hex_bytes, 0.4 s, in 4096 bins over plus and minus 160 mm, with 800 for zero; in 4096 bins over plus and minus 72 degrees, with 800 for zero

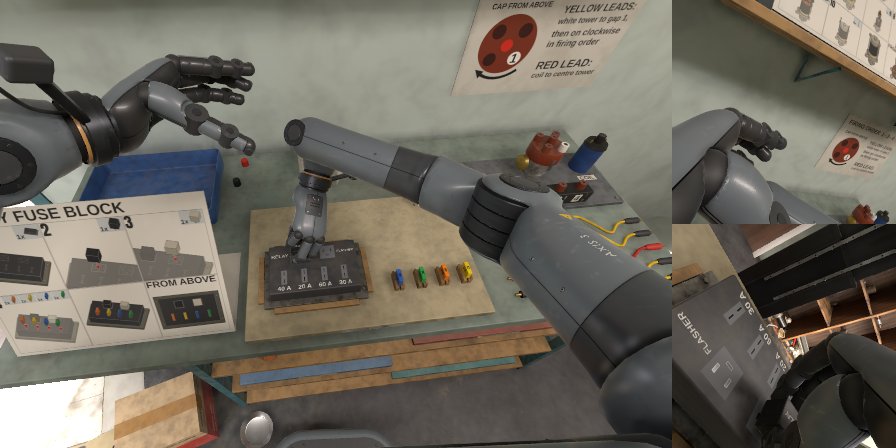R -78 583 376, -44 89 -8, 13 -2 -99, 22, tips 17 28 123, 25 66 125, 6 66 124, -14 43 56. L -108 221 334, 90 40 19, 16 9 -98, 96, tips 17 13 122, 29 -106 123, 6 -107 125, -18 -107 121. Base. Head -2 53. Camera 673, 0 80 60, 100 0 0

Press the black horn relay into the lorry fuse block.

8747FF8D7800800800EDC800800800800800800800800800800800800800800800800800800000800800800800800800800800800800800800800800800800800
